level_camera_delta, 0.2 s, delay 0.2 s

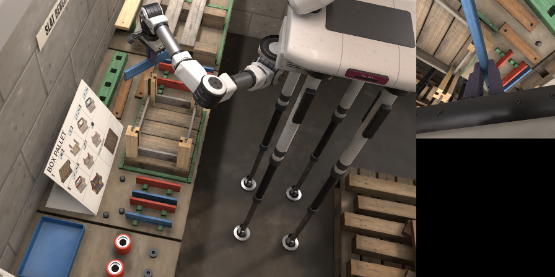R -71 1280 1273, 1 100 1, -67 0 74, 9. Base. Camera 1583, 10 81 58, 99 -12 0

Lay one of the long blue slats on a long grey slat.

R480501392499444501491 B500500500
